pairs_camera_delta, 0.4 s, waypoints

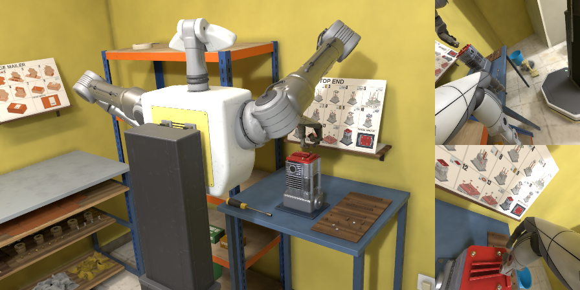R 376 9 1656, 14 97 22, 94 -20 27, 4, tips 17 37 122, 18 67 124, 7 47 80, -11 43 71. L -135 178 1748, 8 95 31, -93 -4 36, 74, tips 9 10 133, 16 -112 134, 6 -47 81, -11 -43 72. Base. Camera 817, -8 -95 -31

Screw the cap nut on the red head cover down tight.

R: position x=+1 y=+10 z=+9 rotation rx=-2.7 ry=-18.8 rz=-3.7 grip=+1 thumb thumb_x=-1 thumb_y=-1 thumb_z=+0 index index_x=+0 index_y=-1 index_z=+0 middle middle_x=+0 middle_y=+0 middle_z=+1 ring ring_x=+0 ring_y=+0 ring_z=+0 | L: position x=+0 y=+0 z=+0 grip=+1 thumb thumb_x=+0 thumb_y=+0 thumb_z=+0 index index_x=+0 index_y=+0 index_z=+0 middle middle_x=+0 middle_y=+0 middle_z=+0 ring ring_x=+0 ring_y=+0 ring_z=+0 | base forward=+0 left=+0 turn_left=+0.0
